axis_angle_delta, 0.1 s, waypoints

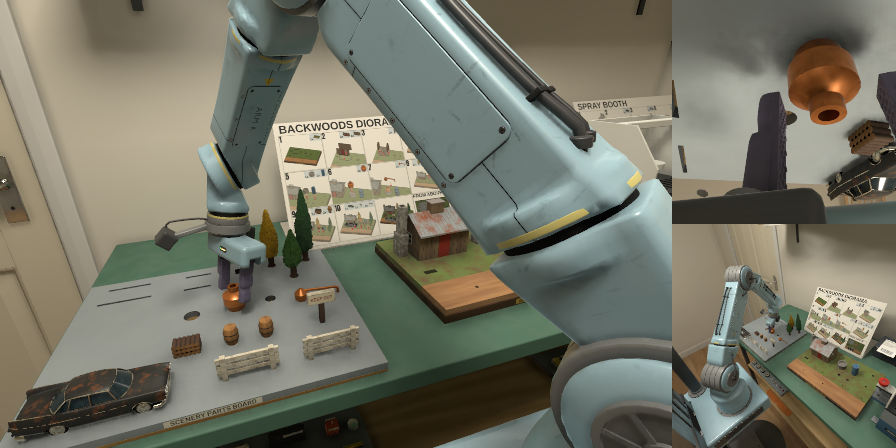R 509 279 54, -11 18 -98, -86 -50 0, 49. Base. Camera -37 244 370, 88 -26 -39, -29 -96 -3

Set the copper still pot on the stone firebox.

position: -0.2 -0.1 -1.0
base: 0.0 0.0 0.0
